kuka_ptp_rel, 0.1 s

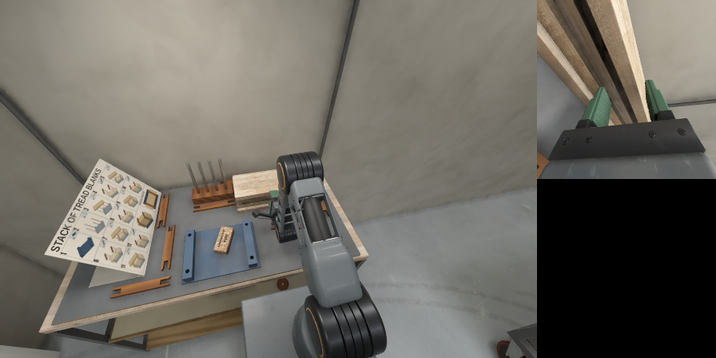R joints -1 60 121 -1 -84 -83, 565 16 118, 99 4 -12, 13 -12 98, 54. Torso joints 588. Base. Head -12 46. Camera 19 150 817, 68 -14 -72, -20 -98 0

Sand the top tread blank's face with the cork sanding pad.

PTP_REL {A1 -0.43, A2 -2.13, A3 1.56, A4 -2.04, A5 3.98, A6 5.79}
GRIP(75.9)
